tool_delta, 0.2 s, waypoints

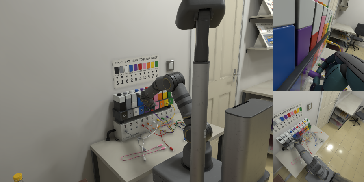R 64 518 1350, -30 84 45, 83 -1 56, 2, tips 13 28 90, 15 47 92, 5 38 53. Base. Camera 696, -1 26 96, 100 5 0

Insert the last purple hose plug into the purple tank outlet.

R507496505501500499498t505521487i505479483m500500500
